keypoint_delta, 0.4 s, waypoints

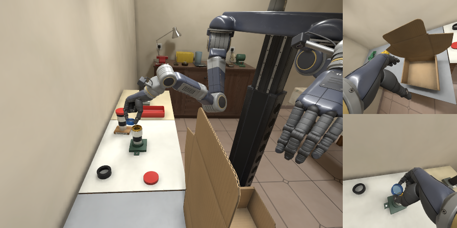R -150 381 646, -18 94 -29, -84 0 54, 20, tips 15 21 124, 15 69 125, 7 44 64, -10 41 57, -21 40 52. L 260 197 288, 0 100 0, 79 0 61, 96, tips 15 12 123, 21 -106 124, 4 -106 125, -13 -107 122, -28 -104 102. Base. Camera 1342, 2 47 88, 100 -5 0

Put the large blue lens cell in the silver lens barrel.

R521525529485495499508495481t501510498i501490498m500501499r499502498l500502500 L500500500 B500500500
